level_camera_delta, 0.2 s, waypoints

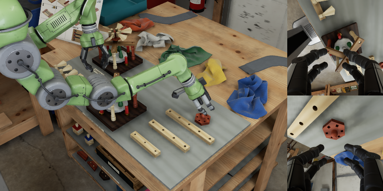R 235 928 1040, 53 85 5, -9 0 100, 45, tips 18 -32 147, 18 29 146, -18 28 146, -18 -29 146. L -215 804 1157, 8 98 -20, 95 -1 31, 35, tips 18 26 146, 18 -26 147, -18 -25 147, -18 26 147. Base. Camera 1885, -2 64 77, 100 2 0

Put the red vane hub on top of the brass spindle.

R503522500500499500501t500502500i500503501m500503500r500497500 L470507556490482497499t500500500i500500500m500500500r500500500 B500500500
